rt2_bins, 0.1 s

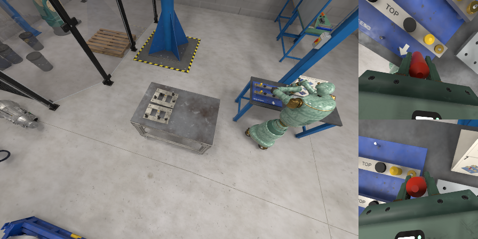R 538 -223 188, 48 0 -88, 0 -100 0, 31. L 376 -37 187, 25 -1 -97, 0 -100 1, 31. Base. Camera -559 1757 1613, 44 -8 -89, -13 -99 3

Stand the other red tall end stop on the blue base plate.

0 128 128 128 128 128 128 206 128 128 128 128 128 128 206 132 144 131
